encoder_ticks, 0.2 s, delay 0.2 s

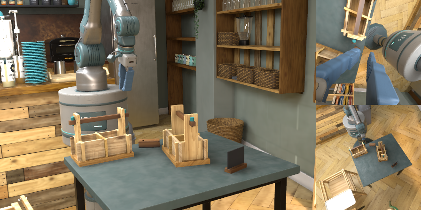R joints -27 17 121 0 56 -88, 367 171 267, -23 -11 -97, -88 -40 25, 23. Torso joints 259. Base. Camera 1869 233 481, -98 5 -19, 6 100 -3
1743,2243,3424,2051,2691,1051,23,259,0,0,2048

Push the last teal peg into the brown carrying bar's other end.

1744,2165,3455,2051,2742,1051,23,259,0,0,2048
